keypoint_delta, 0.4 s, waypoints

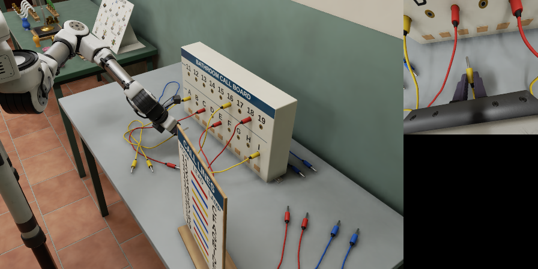R -109 829 1115, 42 83 37, 65 1 -76, 14. Base. Camera 885, -1 60 80, 100 2 0

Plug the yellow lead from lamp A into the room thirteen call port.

R495409500519500478498500495 B500500500
